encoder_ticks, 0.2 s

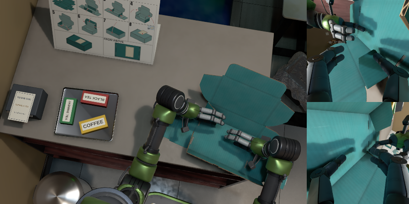R joints -3 2 114 14 -112 -73, 480 -67 45, 13 79 -60, 8 60 80, 58, tips 0 -37 145, 12 38 147, -12 38 147. L joints -3 8 106 27 -105 -75, 519 21 76, 8 -92 -39, 4 39 -92, 70, tips 0 47 145, 12 -41 147, -12 -41 147. Torso joints 570. Base. Camera 134 137 1365, 28 9 -96, 33 -94 0
2016,2075,3343,2203,772,1222,58,0,-37,145,12,38,147,-12,38,147,2012,2139,3249,2359,857,1195,70,0,47,145,12,-41,147,-12,-41,147,570,0,0,2048

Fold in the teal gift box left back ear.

2018,2069,3331,2203,783,1220,92,0,-71,141,12,38,146,-12,39,146,1972,2162,3225,2313,868,1214,79,0,52,145,12,-46,147,-12,-46,147,569,0,0,2048
